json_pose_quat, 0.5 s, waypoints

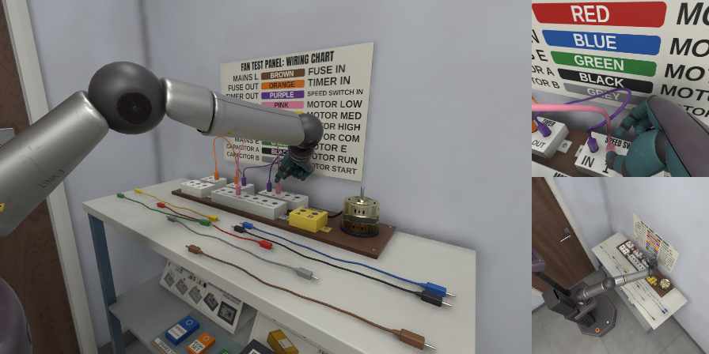R 749 -116 99, 2 62 -79, 100 0 2, 12, tips 16 28 124, 16 66 125, 6 44 67, -10 42 59, -22 41 54. Base. Camera 106 -543 302, 77 59 -25, 60 -80 0
{"arm": {"position": [0.749, -0.116, 0.099], "rotation": [0.224, -0.668, -0.669, -0.236], "gripper": 0.012, "thumb": [0.016, 0.028, 0.124], "index": [0.016, 0.066, 0.125], "middle": [0.006, 0.044, 0.067], "ring": [-0.010, 0.042, 0.059], "little": [-0.022, 0.041, 0.054]}, "base": [0.000, 0.000, 0.000]}

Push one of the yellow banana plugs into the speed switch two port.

{"arm": {"position": [0.680, -0.110, 0.147], "rotation": [0.081, -0.705, -0.699, -0.087], "thumb": [0.015, 0.028, 0.124], "middle": [0.006, 0.043, 0.073], "ring": [-0.010, 0.041, 0.064], "little": [-0.022, 0.040, 0.058]}}
